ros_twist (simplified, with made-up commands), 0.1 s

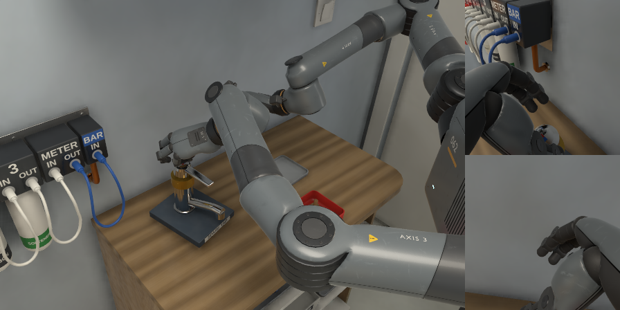R 571 -319 188, 58 21 -79, 61 -75 25, 67, tips 17 5 123, 27 88 125, 6 88 125, -16 88 121. L 664 -156 205, 29 -48 -83, -86 -50 -2, 56, tips 17 -11 124, 27 -83 124, 6 -83 125, -13 -40 67. Base. Camera 435 595 796, 11 -78 -61, -99 -16 2

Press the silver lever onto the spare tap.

right_twist: {linear: {x: 0.000, y: 0.000, z: 0.000}, angular: {x: 0.00, y: 0.00, z: 0.00}}
right_gripper: {position: 0.066}
right_thumb: {thumb_x: 0.000, thumb_y: 0.000, thumb_z: 0.000}
right_index: {index_x: 0.000, index_y: 0.000, index_z: 0.000}
right_middle: {middle_x: 0.000, middle_y: 0.000, middle_z: 0.000}
right_ring: {ring_x: 0.000, ring_y: 0.000, ring_z: 0.000}
left_twist: {linear: {x: 0.002, y: 0.005, z: -0.069}, angular: {x: -0.05, y: 0.01, z: 0.07}}
left_gripper: {position: 0.056}
left_thumb: {thumb_x: 0.000, thumb_y: 0.000, thumb_z: 0.000}
left_index: {index_x: 0.000, index_y: 0.000, index_z: 0.000}
left_middle: {middle_x: 0.000, middle_y: 0.000, middle_z: 0.000}
left_ring: {ring_x: 0.000, ring_y: 0.000, ring_z: 0.000}
cmd_vel: {linear: {x: 0.000, y: 0.000}, angular: {z: 0.00}}
